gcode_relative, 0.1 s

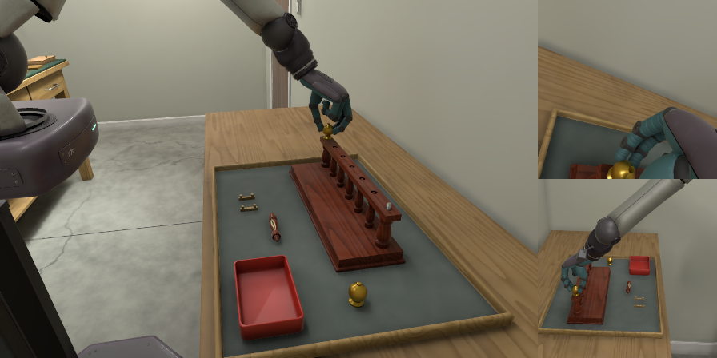R 642 152 989, -1 1 -100, 92 -40 -1, 17, tips 16 31 123, 23 62 124, 5 64 124, -10 42 56, -22 41 51. Base. Camera 393 -568 1265, 13 87 -48, 99 -16 -2

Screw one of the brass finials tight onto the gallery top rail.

G91 G1 X0.6 Y-0.2 Z0.0 A0.0 B-0.1 C-11.1 S1.9
